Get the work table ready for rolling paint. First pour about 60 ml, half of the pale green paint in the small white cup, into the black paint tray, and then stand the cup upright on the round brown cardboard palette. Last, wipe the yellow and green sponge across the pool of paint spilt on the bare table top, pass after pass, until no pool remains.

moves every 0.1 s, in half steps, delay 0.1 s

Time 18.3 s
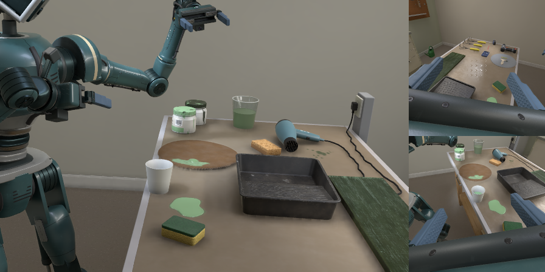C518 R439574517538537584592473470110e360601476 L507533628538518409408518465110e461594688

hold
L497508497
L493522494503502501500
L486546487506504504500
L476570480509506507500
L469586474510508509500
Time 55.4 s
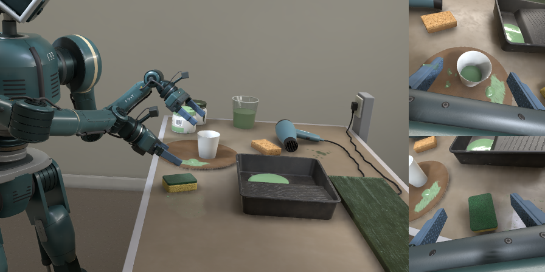C518 R486629594576557532539500408109e409581512 L505620670579559481477500403110e405637679

hold
hold
hold
hold
hold
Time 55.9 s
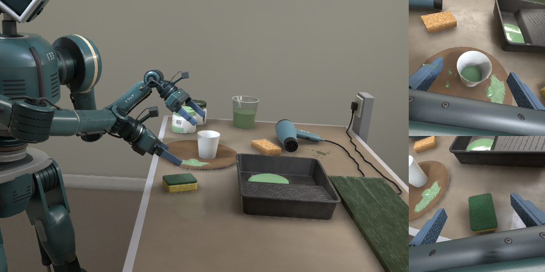C518 R486629594576557532539500408109e409581512 L505620670579559481477500403110e405637679

hold
hold
hold
hold
hold
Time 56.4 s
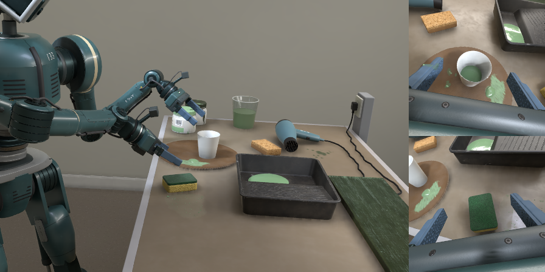C518 R486629594576557532539500408109e409581512 L505620670579559481477500403110e405637679

done
